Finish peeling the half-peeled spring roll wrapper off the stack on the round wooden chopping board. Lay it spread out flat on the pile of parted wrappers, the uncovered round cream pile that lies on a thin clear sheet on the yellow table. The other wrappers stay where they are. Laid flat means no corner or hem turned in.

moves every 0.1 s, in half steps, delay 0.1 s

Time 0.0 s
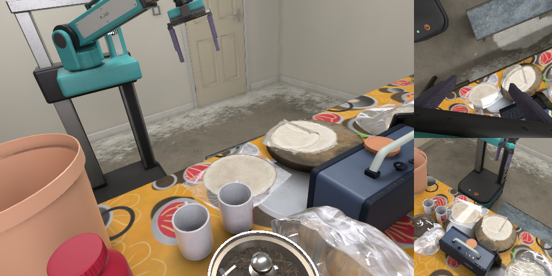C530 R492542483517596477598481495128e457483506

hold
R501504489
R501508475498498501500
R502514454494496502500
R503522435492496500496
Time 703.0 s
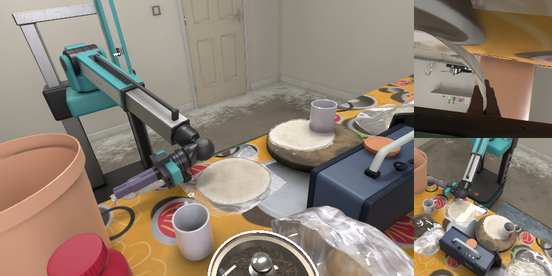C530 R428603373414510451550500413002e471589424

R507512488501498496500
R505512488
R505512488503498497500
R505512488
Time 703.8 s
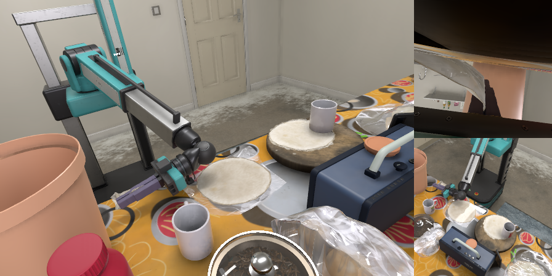C530 R430608368416514448553500415002e472590422

R505510488501496498500
R505510488501496498500
R505510488501496498500
R506510490501496498500
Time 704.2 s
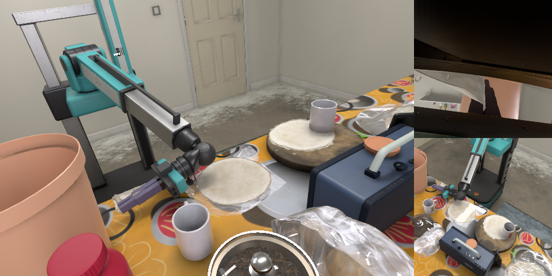C530 R431610366418516446555500417002e472591421

R504506493
hold
hold
hold
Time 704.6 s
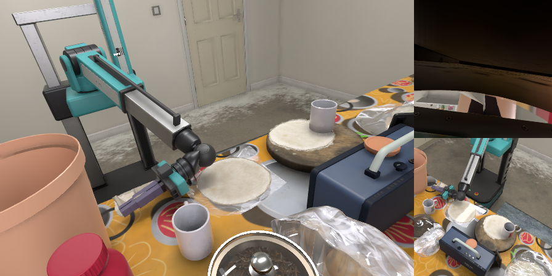C530 R432611365419517444557500418002e472591420

R500500500500500500511
hold
hold
hold
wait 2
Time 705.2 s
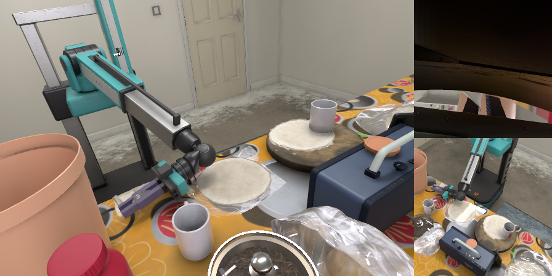C530 R432611365419517444557500418013e472591420

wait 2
R501500498502498499500
R504502493501494498500
R505502488501492498500
R506502486499490498500
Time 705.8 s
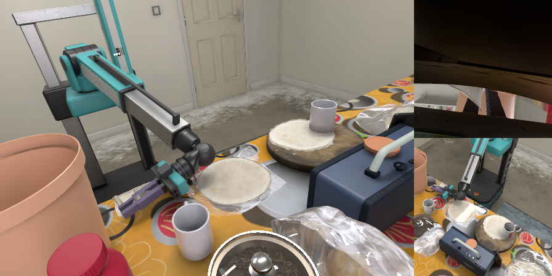C530 R432611364420518442559500419013e472591421

R507500488500490500500
R507502488502490499500
R507502488502490499500
R508500485501490498500
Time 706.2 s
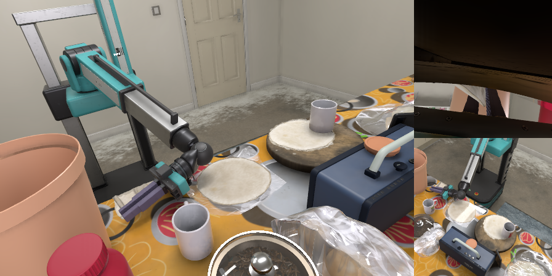C530 R434612361425519437564500423013e470591422

R508500485501490498500
R508500485501488498500
R509500487500488500500
R507500488500490500500
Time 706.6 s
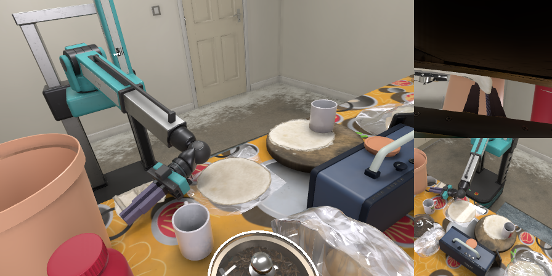C530 R435612358430521432570500429013e468590423

R507498488502490499500
R509496487501488498500
R509496489501488498500
R509494489502488499500
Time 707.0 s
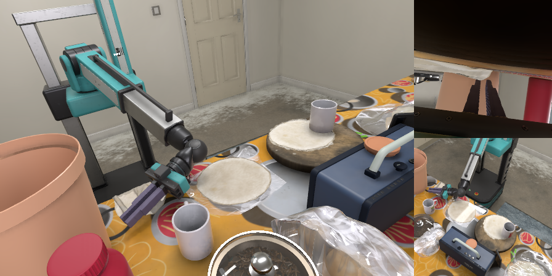C530 R437611355436522427575500434013e466589424

R510490491502490499503
R508482498503492497500
R507478502507492494505
R507474504509492493500
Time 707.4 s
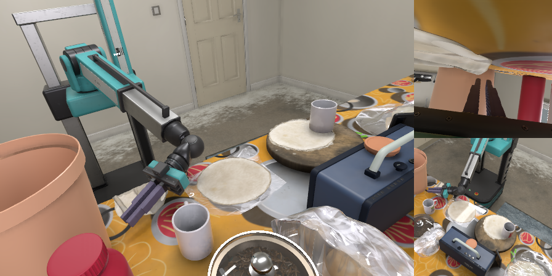C530 R439609354441524423579500439016e464586425

R509474504509492493504
R510472506509492493500
R510470507512490492508
R510468514514488492500
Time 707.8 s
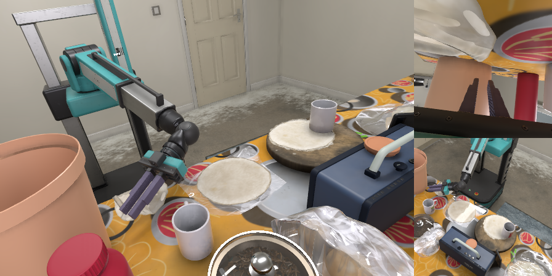C530 R441603355447532422583500444030e461576427

R511466518516486489510
R510466522518484489500
R509474518514488492500
R505486509507494496500
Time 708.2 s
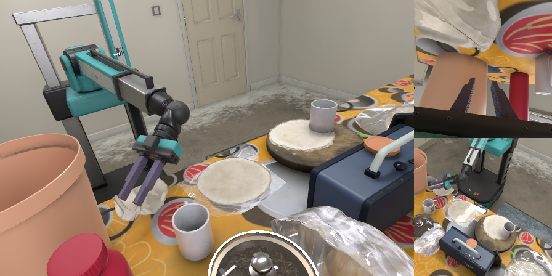C530 R443596359458545421588500453040e456563432

hold
hold
hold
hold
R501500504504506499500
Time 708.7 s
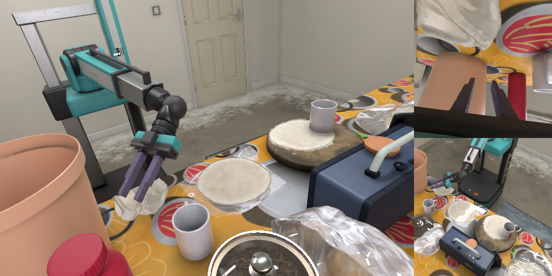C530 R443595360460547421589500454040e455559433

R501500512507512496503
R504498515509516495500
R505500517509518495506
R505500517510520493500
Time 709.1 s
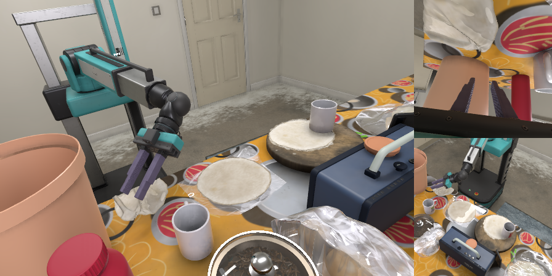C530 R444595362454552428585500447040e458557431

R503500520510522493508
R504498522510522491500
R506500521512524490503
R503500520512524490500
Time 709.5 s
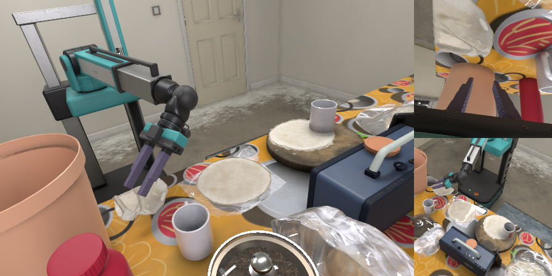C530 R445595366447559439575500434051e464552427

R503502520511526489503
R504502522511526489500
R506502521511528487503
R506502521511530487500
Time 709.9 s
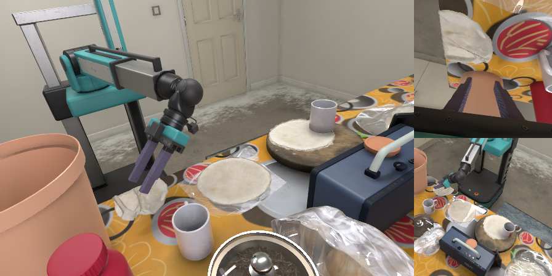C530 R446596371443568455562500422057e468547421

R506502521510530485503
R505502519510530485500
R503504520510530483503
R505504519508532483500
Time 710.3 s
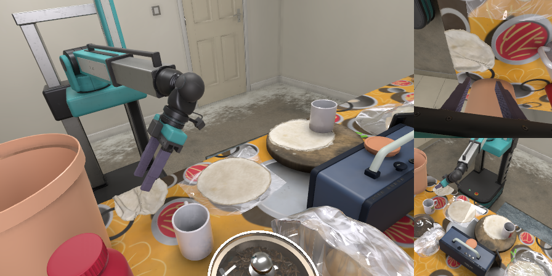C530 R447596375443577472544500410063e470542414

R505504519507532481504
R505504517507532481500
R504506515505532480503
R506506513503532481500
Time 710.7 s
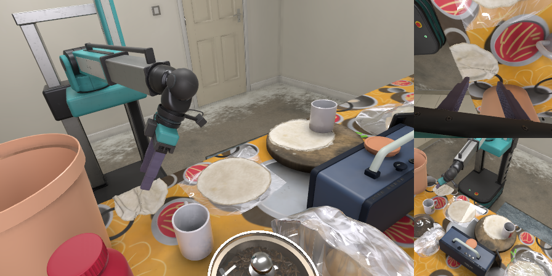C530 R448597379449585489522500402070e468538407

R506506513503532481503
R503506512502532479500
R503506510500532479504
R504506507498532480500
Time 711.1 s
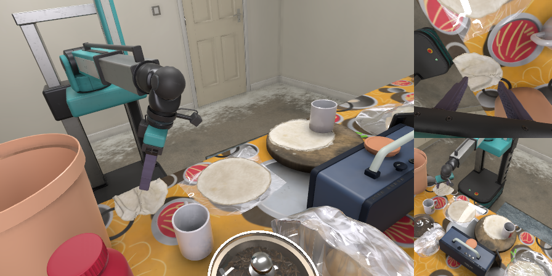C530 R449598381461592500499500400077e462535401

R504506505498532480503
R503506503498532480500
R503504503497532480503
R502504501495532481500
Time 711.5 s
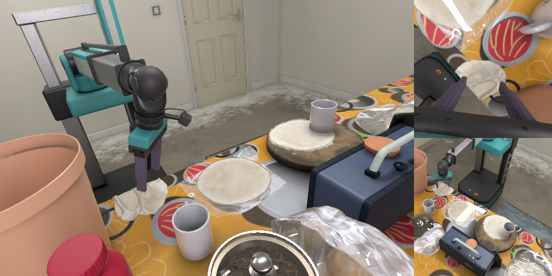C530 R450600382474596506478500402080e454533399

R502506499493530481503
R499506498493530483500
R501506496493530483503
R500504494491528484500
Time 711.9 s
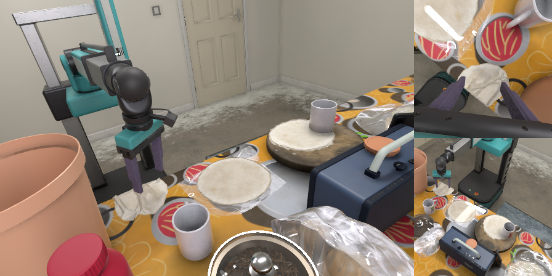C530 R450601382490599505454500411089e445532399

R498504494490528486503
R498504494490526486500
R498504492490526486500
R498504492490524488500
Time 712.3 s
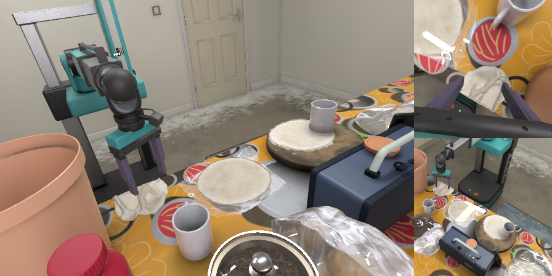C530 R450602381501600499438500422092e438533402

R496504493491524490504
R495504491491522490500
R495502489489522491500
R495502491490520493500
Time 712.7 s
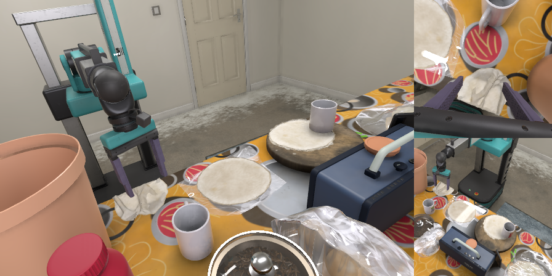C530 R449603379508599492425500434096e432534406

R496502493492518492504
R496502493492516494500
R498502492493514496500
R499502496495508497500
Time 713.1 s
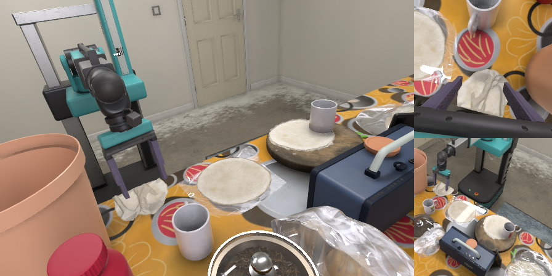C530 R448603378511598484417500444100e428535410

R499500498
hold
hold
hold
R491514507510506506482
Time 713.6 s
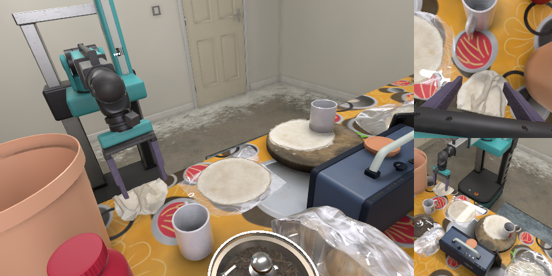C530 R448603377511598483416500446100e428535411

R483528515520510511470
R482536517525512516500
R483536515523510514500
R491532511515508508500
